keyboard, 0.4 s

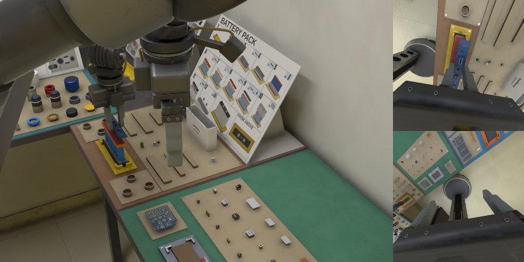R -41 410 616, 0 100 0, 10 0 -99, 110. L -230 764 1194, 0 100 0, 90 0 44, 21. Base. Camera 868, -1 55 83, 100 1 0

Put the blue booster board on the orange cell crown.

L> a7 f8 s3 x6
